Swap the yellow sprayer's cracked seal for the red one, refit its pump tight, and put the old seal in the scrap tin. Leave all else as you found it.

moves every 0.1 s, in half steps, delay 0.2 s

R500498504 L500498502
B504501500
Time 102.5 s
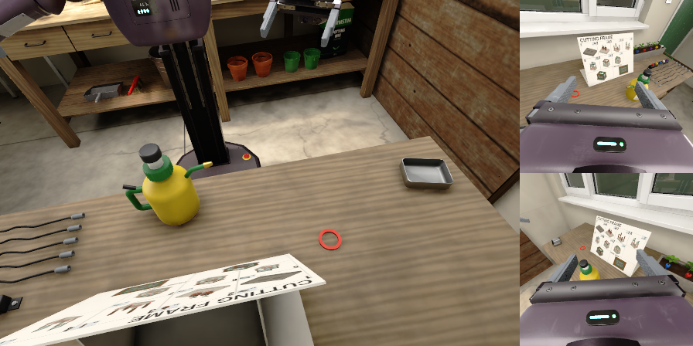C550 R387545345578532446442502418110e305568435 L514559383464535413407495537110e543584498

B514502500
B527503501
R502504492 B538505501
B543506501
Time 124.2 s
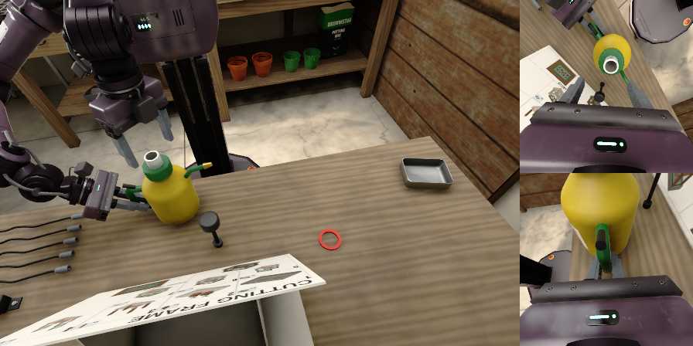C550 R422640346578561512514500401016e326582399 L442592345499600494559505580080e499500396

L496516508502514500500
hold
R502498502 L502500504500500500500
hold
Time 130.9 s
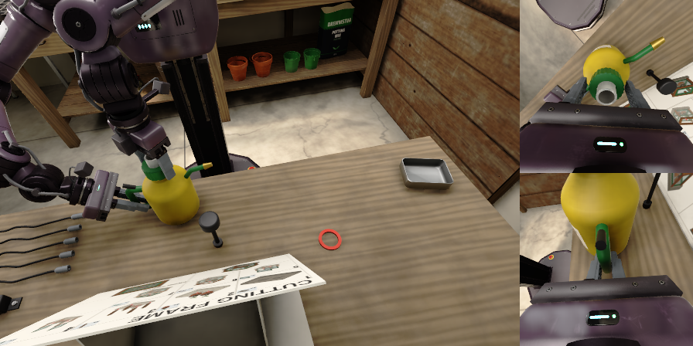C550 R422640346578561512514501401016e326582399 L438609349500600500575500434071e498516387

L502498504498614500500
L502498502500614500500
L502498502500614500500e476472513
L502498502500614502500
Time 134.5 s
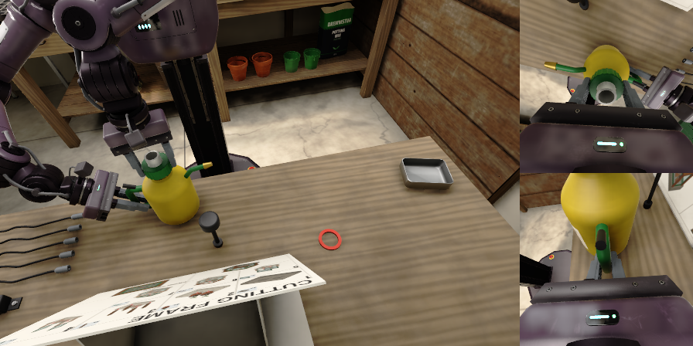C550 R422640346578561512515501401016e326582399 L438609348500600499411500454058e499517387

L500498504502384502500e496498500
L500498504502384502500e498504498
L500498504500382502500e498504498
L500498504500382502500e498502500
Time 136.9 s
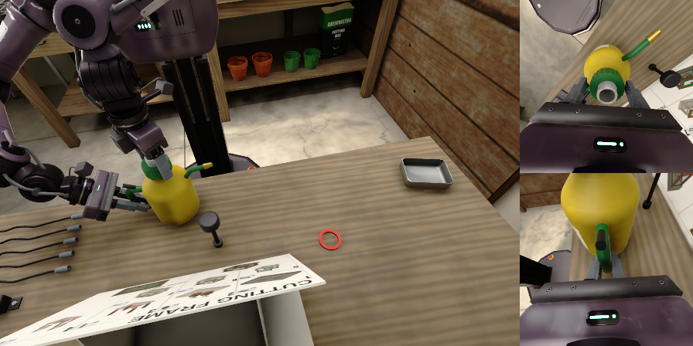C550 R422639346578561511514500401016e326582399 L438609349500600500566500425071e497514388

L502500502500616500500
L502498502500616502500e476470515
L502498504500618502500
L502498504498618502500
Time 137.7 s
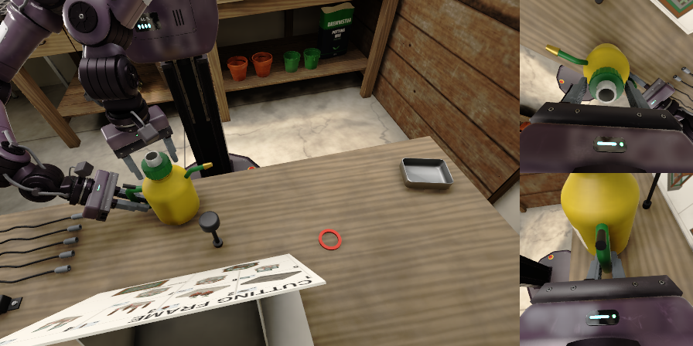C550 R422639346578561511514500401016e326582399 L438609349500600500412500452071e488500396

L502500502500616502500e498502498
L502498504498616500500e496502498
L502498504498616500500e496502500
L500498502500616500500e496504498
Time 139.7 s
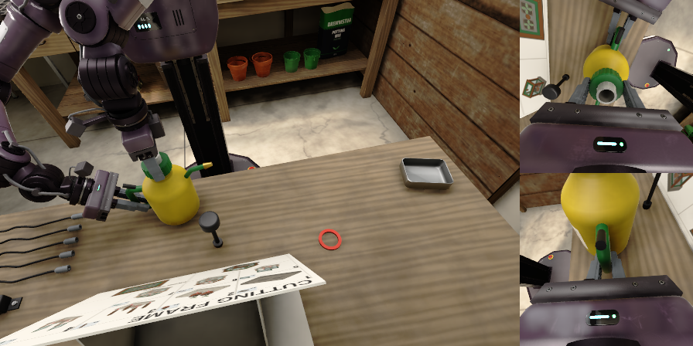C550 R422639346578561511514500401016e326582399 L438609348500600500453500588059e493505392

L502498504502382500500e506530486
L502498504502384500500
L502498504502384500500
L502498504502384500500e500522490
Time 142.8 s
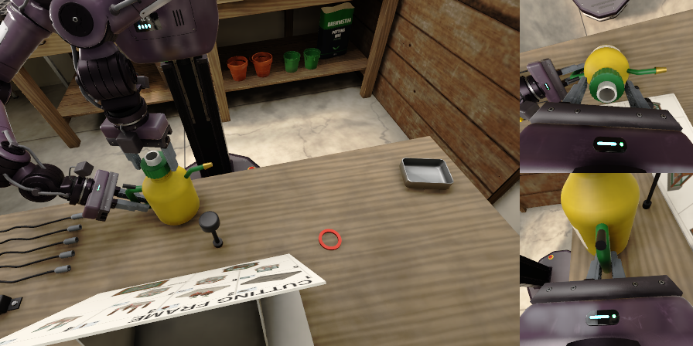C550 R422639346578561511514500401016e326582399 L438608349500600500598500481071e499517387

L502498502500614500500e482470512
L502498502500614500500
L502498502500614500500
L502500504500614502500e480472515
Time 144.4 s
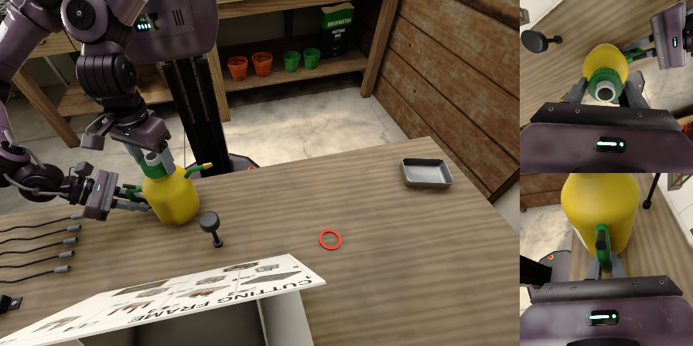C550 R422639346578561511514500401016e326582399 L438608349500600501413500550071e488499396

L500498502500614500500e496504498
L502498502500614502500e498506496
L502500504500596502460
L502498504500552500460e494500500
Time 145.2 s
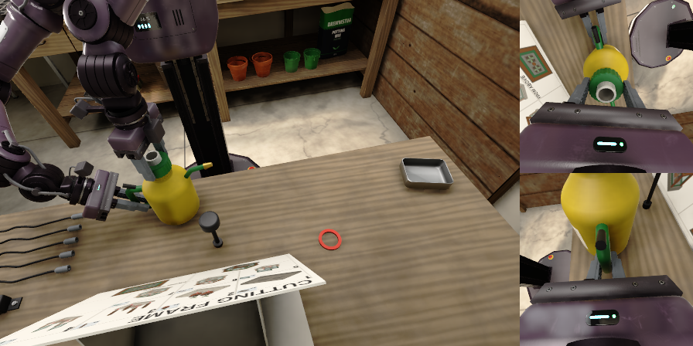C550 R422639346578561511514500401016e326582399 L438608349500600500516500599059e488499396

L502498504500482500490
L502498504500436500490
L502498502500400500500
L502498502500388500500
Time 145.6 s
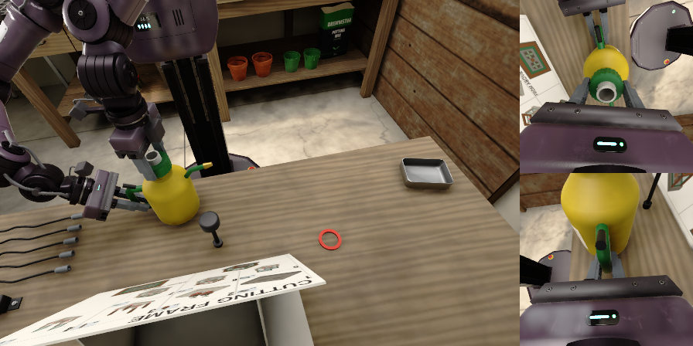C550 R422639346578561511514500401016e326582399 L438608349500600500504500600058e488499396

L502498502500388500500
L502498504502388500500
L502498504502386500500e510530484
L502498504502386500500
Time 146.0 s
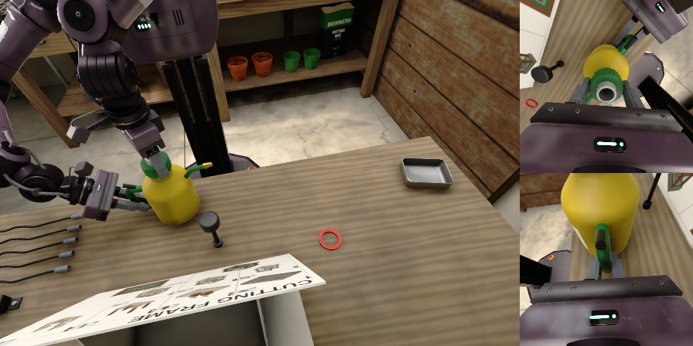C550 R422639346578561511514500401016e326582399 L438608348500600500428500569058e493505392

L502498504502388500500
L502498504502388500500
L502498504502386500500
L500498504502386500500e496512494
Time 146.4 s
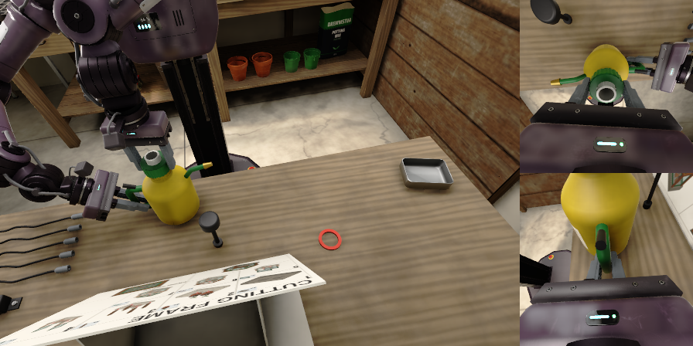C550 R422640346578561512514500401016e326582399 L438608348500600499401499490058e497512389

L500500504502386500500
L500498504502388500500e492504498
L502500504502388500500e490494502
L502500504502386500500e494502498
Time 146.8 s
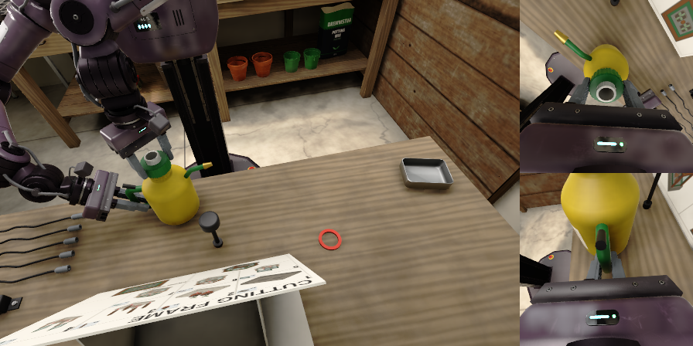C550 R422640346578561512514500401016e326582399 L438607348500600499444499417058e499516387

L500500504502386500500e494502498
L500500504502386500500e494506496
L502500504502386500500e496506498
L502500502500386500500e494498500
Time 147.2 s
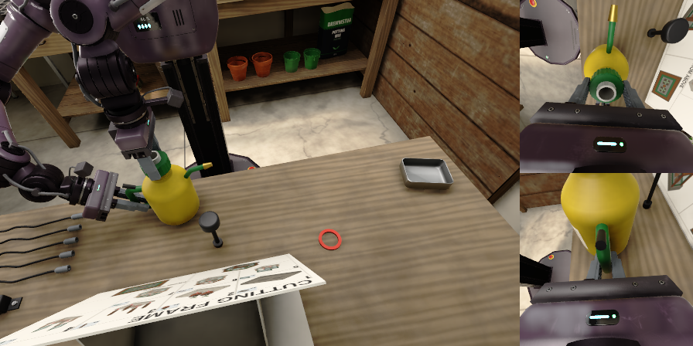C550 R422640346578561512514500401016e326582399 L438607349500600500527500404058e499515388

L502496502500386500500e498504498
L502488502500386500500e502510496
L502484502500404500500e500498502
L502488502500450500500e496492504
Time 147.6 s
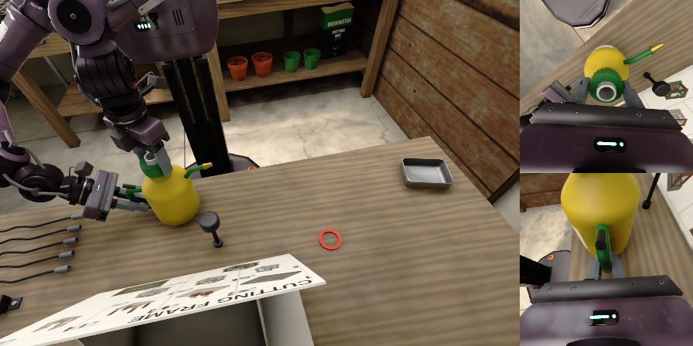C550 R422639346578561511514500401016e326582399 L438607349500600500591500459058e498515387

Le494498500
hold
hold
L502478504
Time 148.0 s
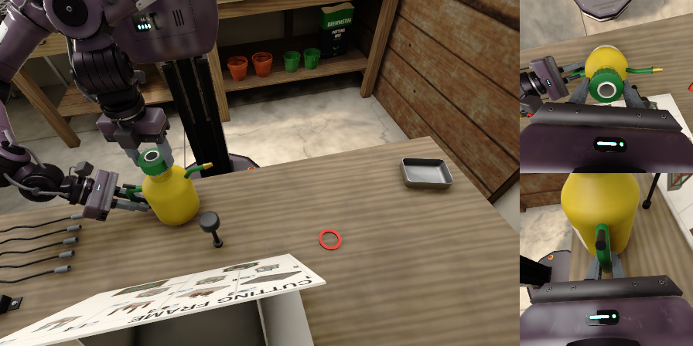C550 R422639346578561511514500401016e326582399 L438605349500600500600500491059e499515388

L504454504
L510440504500506500500e502462518
L522440505500516500500e505448528
L546462507500538500500e523456531
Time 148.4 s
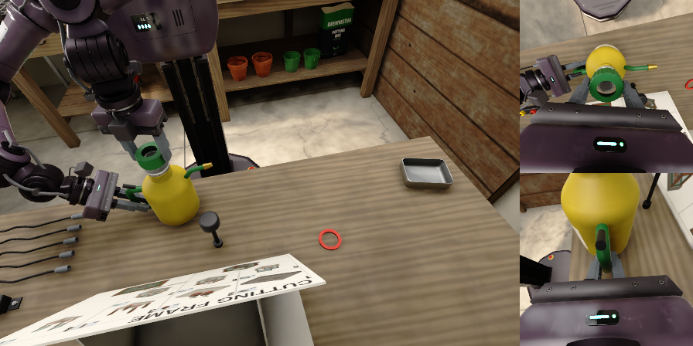C550 R422640346578561511514500401016e326582399 L439599349500600500599500490058e499512389

L570488508500556500500e545472527
L584506508500568502500e555484525
L590516510500574500500e559494523
L590520510500574500500
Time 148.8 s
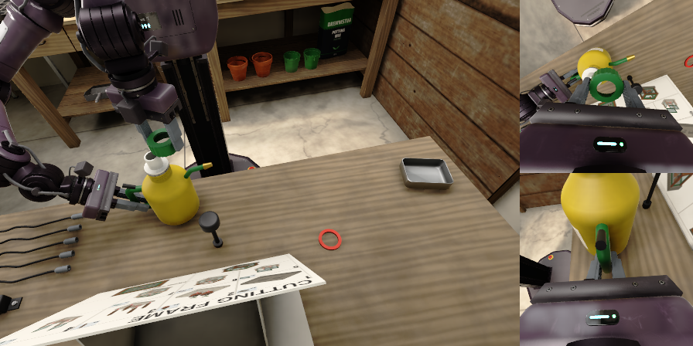C550 R422639346578561511514500401016e326582399 L450592349500600500591500458058e505503395

L588520510500574500500
L588518512500576500500
L590518510500576500500
L592520510500576500500e553514525
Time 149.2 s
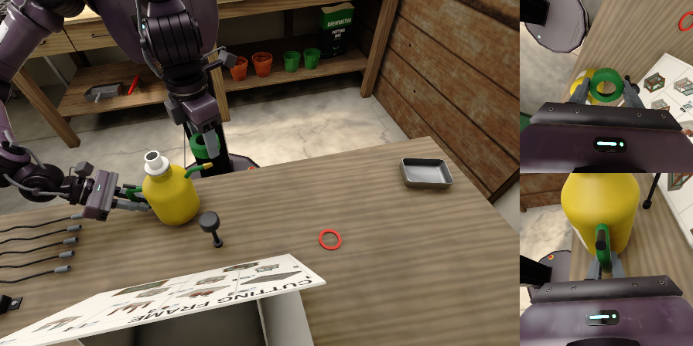C550 R422640346578561511514500401016e326582399 L470597351500600500553501415058e519502401

L588520510498576500500e559530521
L578530510498566500500e552534515
L562540508500552498500e538538505
L536552505500532498500e524542493
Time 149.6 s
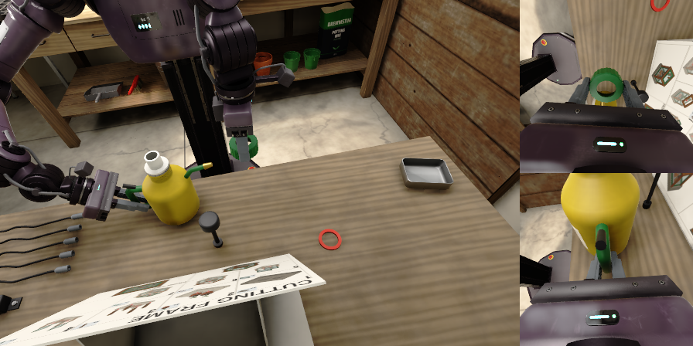C550 R422639346578561511514500401016e326582399 L489602353499600500499500400058e532504408

L516560502500514500500e518550484
L506562502e512552480
L502564502
L498564502
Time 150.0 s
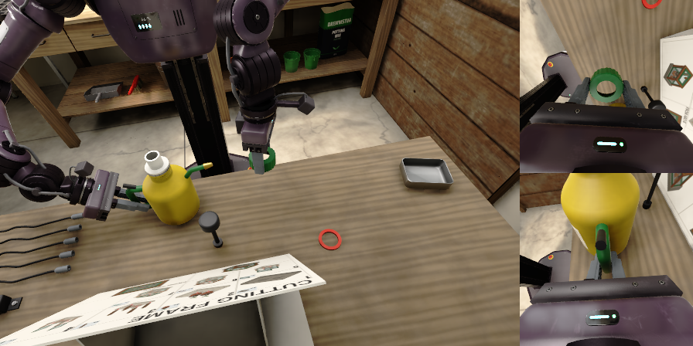C550 R422639346578561511514500401016e326582399 L496614354500600501479501402058e538514408

L500564504e502550480
L500562504e506554484
L502564502e496544482
L500562500e490534482
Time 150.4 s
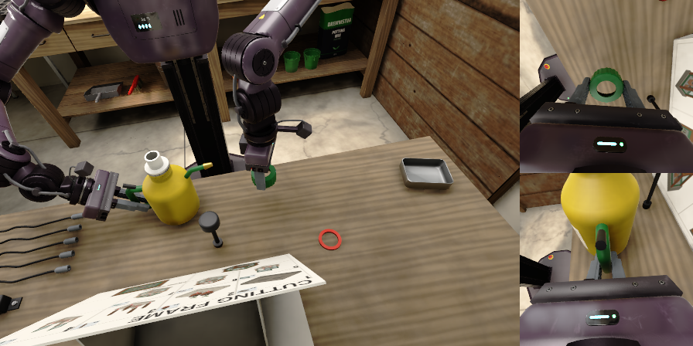C550 R422639346578561511514500401016e326582399 L496629354500600501479501402058e539524404

L498560502
L500550504
L502538504
L500524502
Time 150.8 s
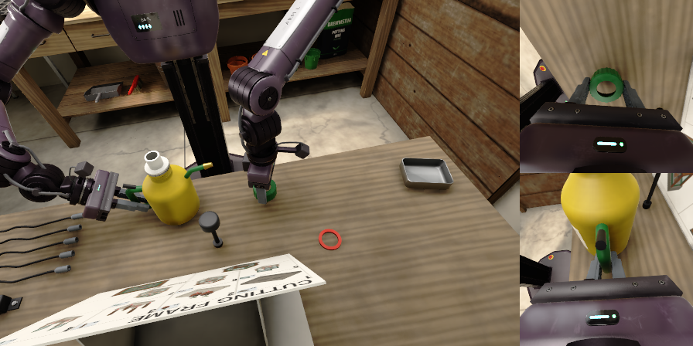C550 R422639346578561511514500401016e326582399 L496643354500600501479501402058e538532400

L500516502
hold
hold
hold
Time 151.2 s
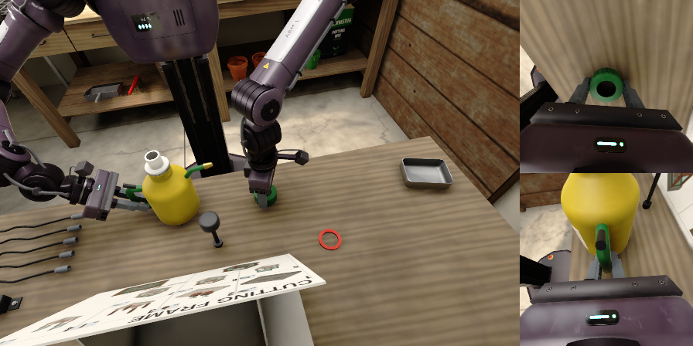C550 R422639346578561511514500401016e326582399 L496647354500600500479500402058e538536399

L502502502
L502500502500500500517
hold
hold
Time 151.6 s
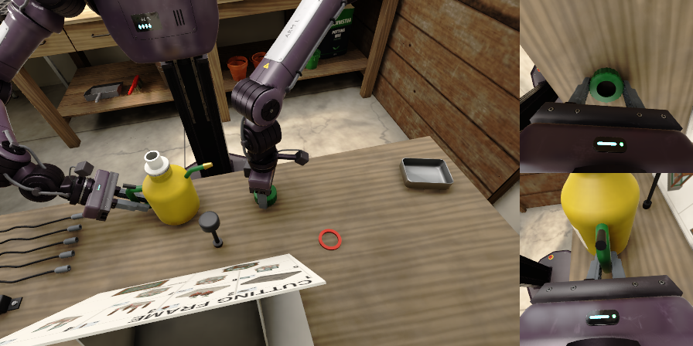C550 R422640346578561511514500401016e326582399 L496647354500600500479500402058e538536399

L500498502
L500498502
hold
L500494502
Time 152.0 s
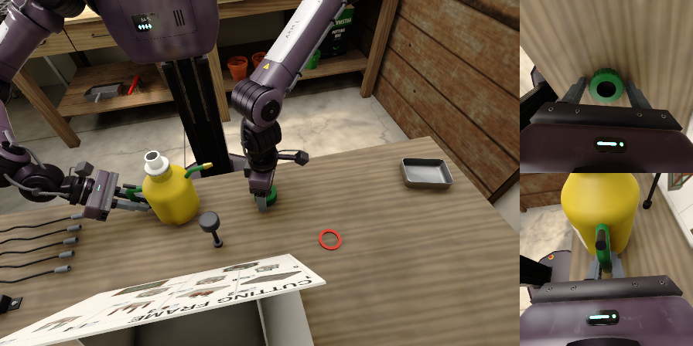C550 R422640346578561512514500401016e326582399 L496647354500600500479500402075e538536399

L500476502
L502452502
L502426502e504460512
L500410502e504450516
L500404502
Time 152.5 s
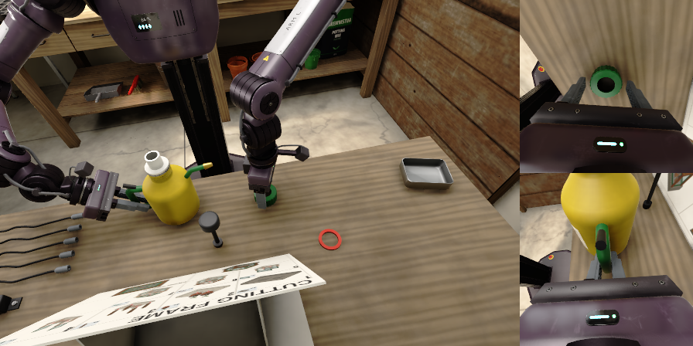C550 R422640346578561511514500401016e326582399 L496642354500600500479500402075e539533401

L498404502500502500500
L488406504498512502500
L474410503494526502481
L452428505486546504500e492460514
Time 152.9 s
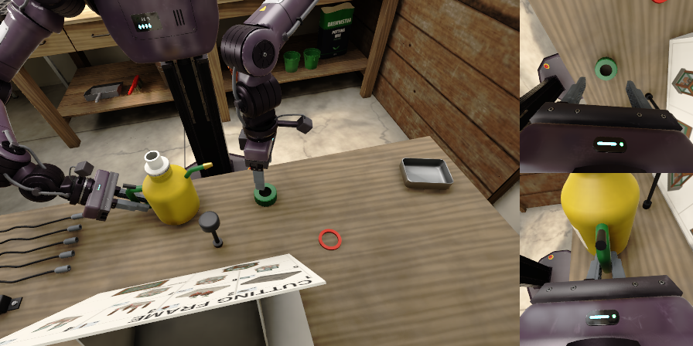C550 R422639346578561511514500401016e326582399 L496621353500600500478500402075e541523406

L434448504480564503500
L426460506478572501500
L424466504478572501500
L424468504476572497500
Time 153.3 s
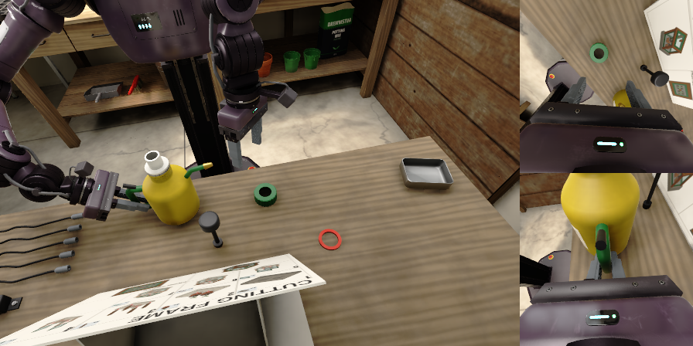C550 R422639346578561511514500401016e326582399 L486605354496599490447490416067e540514410

L424470506472570495500e478474495
L424468506472570493500
L424466506470570489500
L424466506468568487500
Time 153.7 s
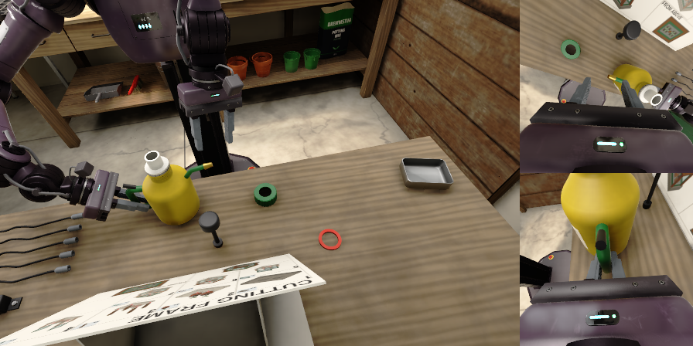C550 R422640346578561511514500401016e326582399 L469598355489596476411480460056e537509409

L426470504468566485500
L428478500470562483500e454474487
L434488496472554483500
L454504493480534490500
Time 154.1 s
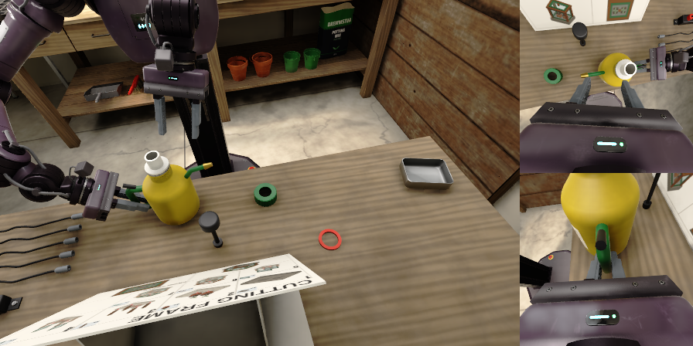C550 R422639346578561511514500401016e326582399 L451591355482591462402487515056e530503407

L476516489490516496500
L494512494
L500502500
hold
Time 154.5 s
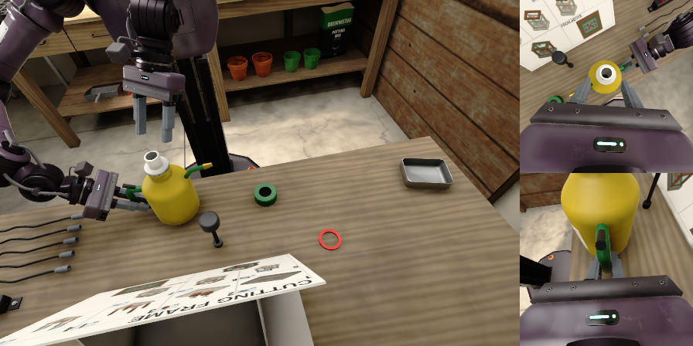C550 R422640346578561511514500401016e326582399 L441592354478586454410500543056e521501404

hold
L498516494
L494532484
L493540478
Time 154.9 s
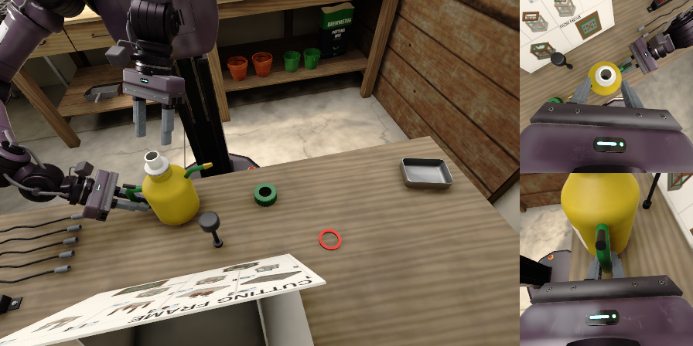C550 R422639346578561511514500401016e326582399 L440592353478586454410500543056e521501403

L493540478
L492532486
L496520492500500500460
L498508498500502500460
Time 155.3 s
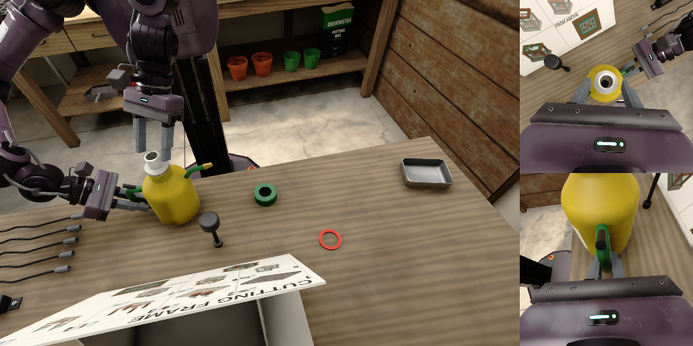C550 R422640346578561511514500401016e326582399 L438601348478586454410500543056e518506398

L502502502498502500460
hold
L502498502500498500460
L500498502500498500465
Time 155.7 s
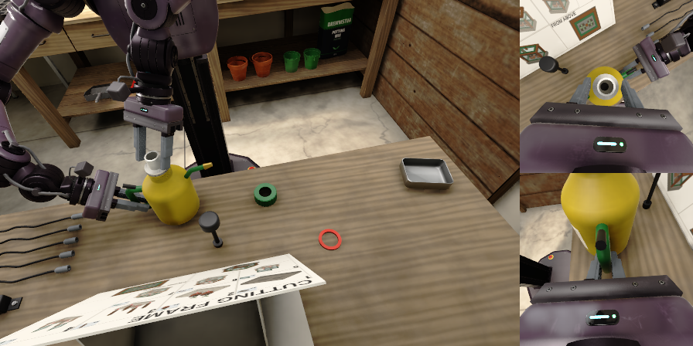C550 R422639346578561511514500401016e326582399 L438604347478586454410500544050e516508396

L500498502500500500500
hold
L502494502
L502474502e502486510
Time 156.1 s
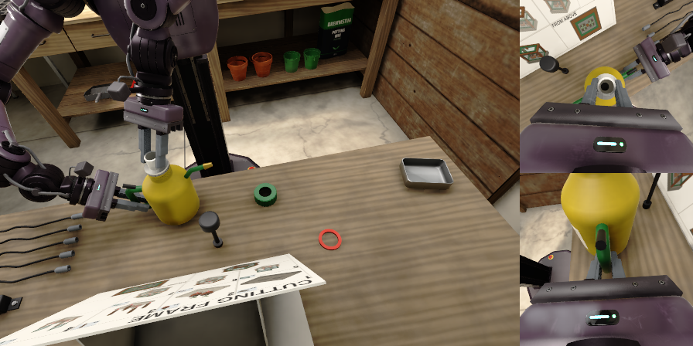C550 R422640346578561511514500401016e326582399 L438604347478586454410500543030e516508396

L502452504e506474518
L502430504e509468526
L502416502e511466530
L502410502e509466532
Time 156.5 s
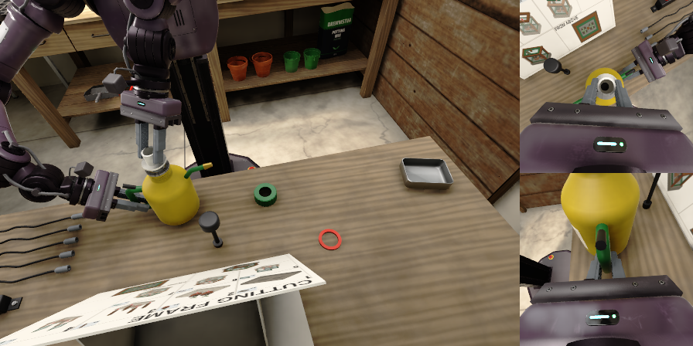C550 R422640346578561511514500401016e326582399 L438598347478586454410500543030e517505398

L506412500e509468532
L518428496500496500500
L536448491502492500500
L562480482502484500500
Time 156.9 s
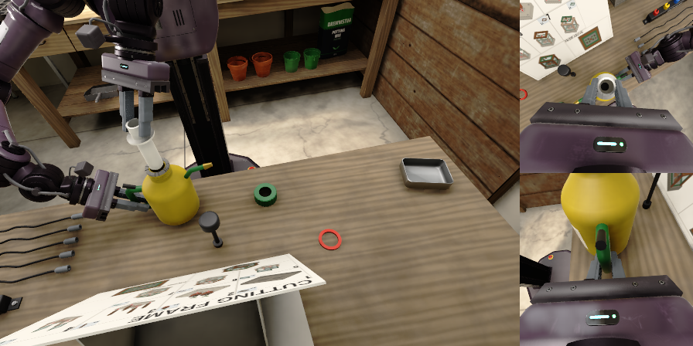C550 R422639346578561511514500401016e326582399 L438580347478586454410500543030e519497406

L587508472500478500500
L603526467500476500500e542520513
L611534467500474500500e542522513
L613536467500472500500e540526511
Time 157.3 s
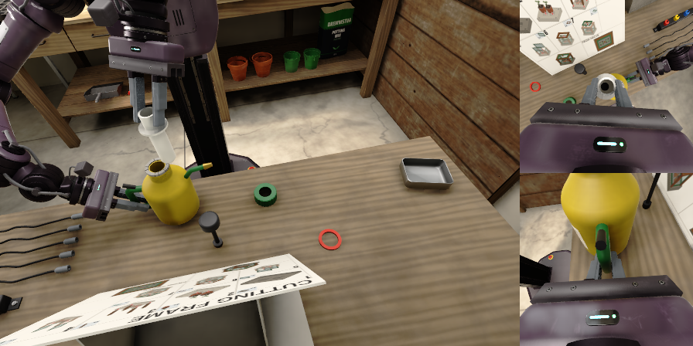C550 R422640346578561511514500401016e326582399 L451574342483587453406500533030e526497411

L613536467500472498500
L607534469498474498500
L595534470498476500500
L571538480498482500500
